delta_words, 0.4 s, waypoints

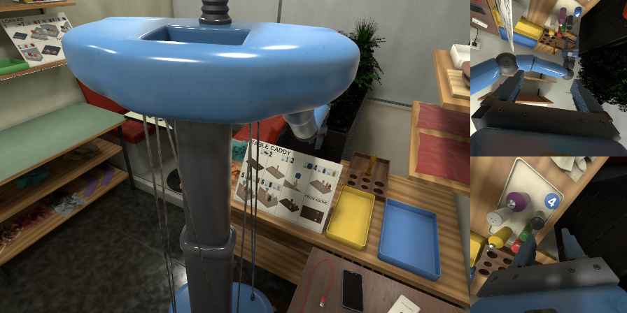R 446 776 1277, 1 100 0, -30 0 95, 52. L 114 478 1206, 83 53 -16, 19 0 98, 94. Base. Camera 915, 1 56 83, 100 -2 0

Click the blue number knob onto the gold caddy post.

R left 50 down 50 away 5 tipaway 0 L right 0 tipaway 0 B501500500
